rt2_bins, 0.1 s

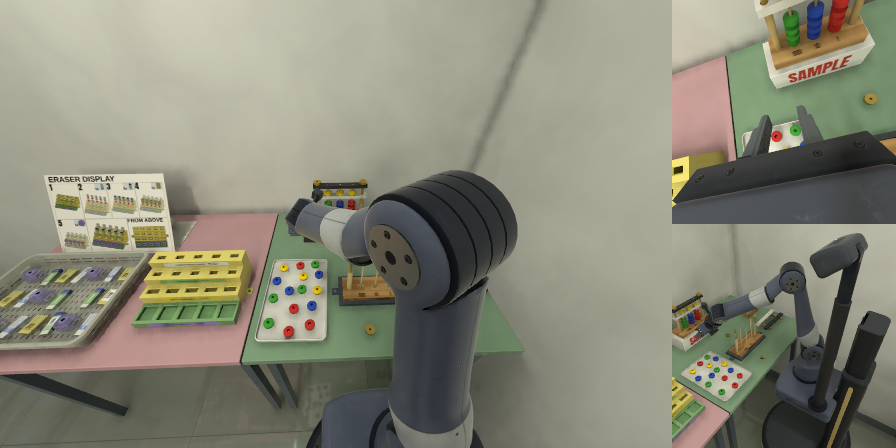R 557 209 173, 64 1 -77, 1 -100 0, 38. Base. Camera 25 151 656, 76 -3 -65, -3 -100 0

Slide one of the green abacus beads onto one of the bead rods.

0 128 128 121 128 128 128 166 128 128 128
